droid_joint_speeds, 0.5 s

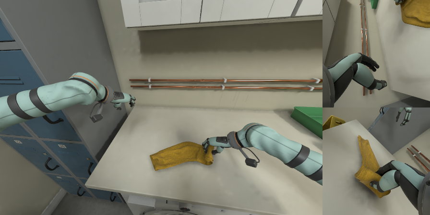R joints 62 56 -50 102 110 -62 -9, 506 -93 36, 4 14 -99, 26 95 15, 3, tips 12 33 103, 18 48 105, 4 50 105. L joints 73 94 -44 123 90 -67 19, 524 297 225, 47 34 -81, -67 74 -8, 39, tips 12 -13 105, 18 -65 105, 3 -65 106. Torso joints 214. Base. Head 15 24. Camera 167 24 481, 81 23 -54, 25 -97 -4

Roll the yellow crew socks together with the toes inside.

[0.51, -0.17, -0.38, -0.19, 0.09, -0.59, 0.48, 1.00, -0.002, -0.010, 0.007, 0.002, 0.007, 0.006, -0.001, 0.003, 0.002, 0.00, 0.00, 0.00, 0.00, 0.00, 0.00, 0.00, 0.51, 0.000, 0.000, 0.000, 0.000, 0.000, 0.000, 0.000, 0.000, 0.000, 0.000, 0.000, 0.000, 0.000, 0.00, 0.00]
